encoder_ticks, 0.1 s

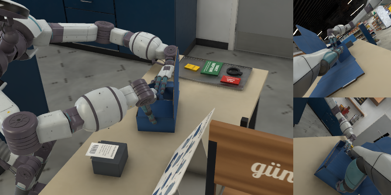R joints 125 43 -88 87 120 -55 -64, 829 -80 83, 21 14 -97, -9 99 12, 59, tips 19 17 153, 30 97 155, 6 96 154. L joints 101 49 -71 73 146 -66 -88, 813 208 -24, 2 -55 -84, -3 84 -55, 35, tips 73 -128 92, 38 -179 116, 6 -188 127. Torso joints 278. Base. Camera 1119 -1366 1084, -20 80 -57, 98 21 -4
3473,2532,1041,3039,3415,1418,1322,59,19,17,153,30,97,155,6,96,154,3192,2611,1240,2875,3704,1294,1049,35,73,-128,92,38,-179,116,6,-188,127,278,0,0,2048

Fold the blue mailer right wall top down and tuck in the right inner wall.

3492,2531,1001,3067,3349,1449,1359,44,25,36,151,29,91,155,6,96,154,3197,2607,1231,2871,3692,1294,1059,20,73,-128,92,38,-177,118,4,-181,135,277,0,0,2048
